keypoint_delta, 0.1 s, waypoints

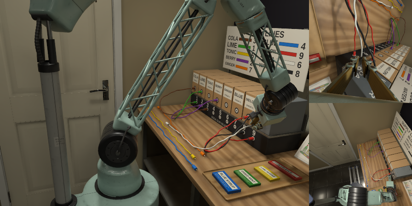R 513 473 1123, 12 66 74, -23 -71 67, 15. Base. Camera 638, 1 32 95, 100 -2 0

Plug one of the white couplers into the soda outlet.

R499500501499496504502506495 B500500500
